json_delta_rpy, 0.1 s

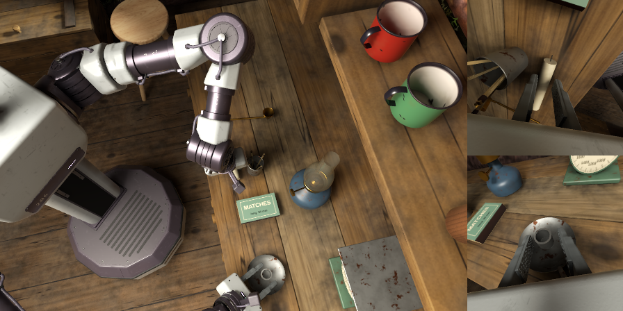R 666 101 17, 29 80 -53, 94 -34 0, 46. L 426 305 15, 4 24 -97, -69 -70 -21, 27. Camera 616 33 1016, -20 29 -94, 84 54 -1

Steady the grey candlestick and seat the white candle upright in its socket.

{"right": {"position": {"x": 0.1, "y": 0.4, "z": -0.1}}, "left": {"position": {"x": -0.1, "y": 1.1, "z": -3.7}, "rotation": {"roll": 0.1, "pitch": -0.1, "yaw": -0.2}}}
